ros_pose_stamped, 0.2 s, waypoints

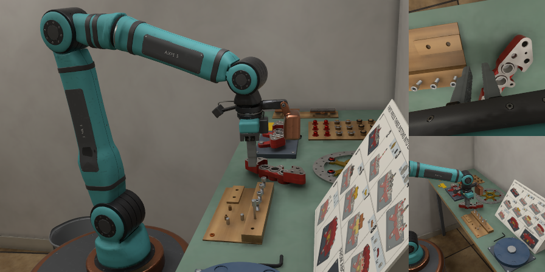R 509 -136 73, 0 0 -100, 4 100 0, 17. Camera 550 -1178 505, -15 94 -32, 99 12 -9
pose: {position: {x: 0.5095, y: -0.1363, z: 0.0727}, orientation: {x: 0.018, y: 1.000, z: 0.001, w: 0.002}}
gripper: {position: 0.0175}

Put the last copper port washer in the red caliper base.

pose: {position: {x: 0.4884, y: -0.2000, z: 0.0646}, orientation: {x: 0.031, y: 1.000, z: 0.001, w: 0.001}}
